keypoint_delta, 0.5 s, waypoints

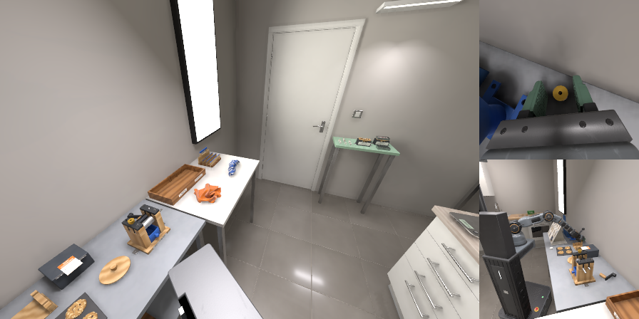R -885 739 126, -79 60 -14, -18 0 98, 46. Base. Head -130 29. Camera 772, 0 49 87, 100 0 0

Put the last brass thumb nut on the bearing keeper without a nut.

R495504499492499540506499461 B500500500
